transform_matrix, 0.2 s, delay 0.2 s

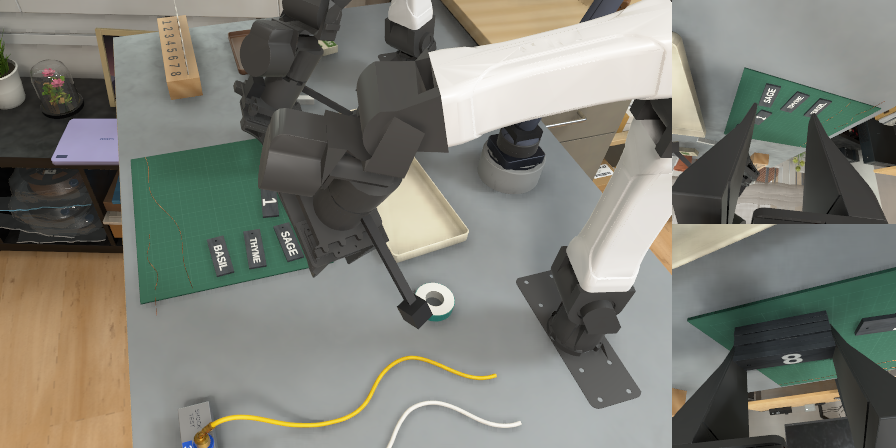R 364 -135 18, 50 -2 -87, 5 100 1, 70. L 361 196 118, 15 -45 -88, 98 21 6, 44. Camera 476 586 640, -20 -64 -74, -96 28 1
right matrix: -0.867 0.054 0.495 0.364 0.051 0.998 -0.020 -0.135 -0.496 0.008 -0.869 0.018; gripper: 0.070
left matrix: -0.163 0.975 0.150 0.361 0.868 0.214 -0.447 0.196 -0.468 0.057 -0.882 0.118; gripper: 0.044

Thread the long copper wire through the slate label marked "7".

right matrix: -0.863 0.055 0.502 0.366 0.050 0.998 -0.023 -0.135 -0.502 0.005 -0.865 0.017; gripper: 0.075
left matrix: -0.164 0.975 0.150 0.361 0.868 0.215 -0.447 0.196 -0.468 0.057 -0.882 0.118
